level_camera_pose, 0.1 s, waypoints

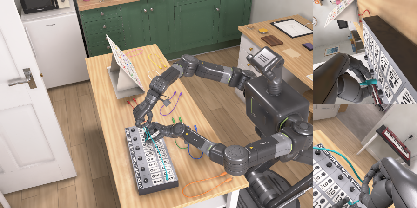R -123 997 1058, 0 100 0, -88 0 -48, 0, tips 18 41 106, 20 49 106, 7 45 63, -10 43 56, -22 42 51. L -120 1120 1096, -83 53 -18, 23 2 -97, 14, tips 15 -32 124, 24 -61 125, 6 -60 125, -9 -41 66, -21 -39 60. Base. Camera 1213, -4 63 78, 100 6 0
R469749514500600500412500452000t500500500i500500500m500500500r500500500l500500500 L470780524417553482523502403014t500500500i500500500m500500500r500500500l500500500 B500500500

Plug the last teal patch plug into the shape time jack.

Rt503520486i504482487m500500501l501499500 L470780524417553482522502403003t500495500i500507500m500507500r500501500
